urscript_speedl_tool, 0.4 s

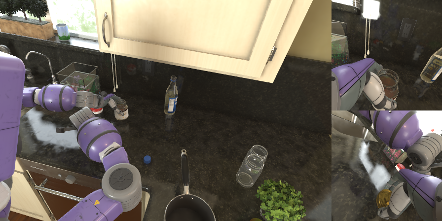R -283 661 605, 0 100 0, -30 0 95, 51, tips 14 13 124, 21 78 125, 4 81 125, -13 74 121. L -170 653 818, 69 72 8, 12 0 -99, 60, tips 15 -8 124, 21 -81 125, 4 -84 125, -13 -83 122. Camera 726, 5 62 78, 100 -9 0

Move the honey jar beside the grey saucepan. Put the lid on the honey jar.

speedl(in_tool([-0.138, -0.132, -0.096, -0.01, 0.00, 0.27]), a=5) # right
rq_move(159) # right
set_thumb([0.000, 0.000, 0.000]) # right
set_index([0.000, 0.000, 0.000]) # right
set_middle([0.000, 0.000, 0.000]) # right
set_ring([0.000, 0.000, 0.000]) # right
speedl(in_tool([0.077, 0.199, 0.038, -0.50, 0.01, 0.49]), a=5) # left
rq_move(135) # left
set_thumb([0.000, 0.000, 0.000]) # left
set_index([0.000, 0.000, 0.000]) # left
set_middle([0.000, 0.000, 0.000]) # left
set_ring([0.000, 0.000, 0.000]) # left
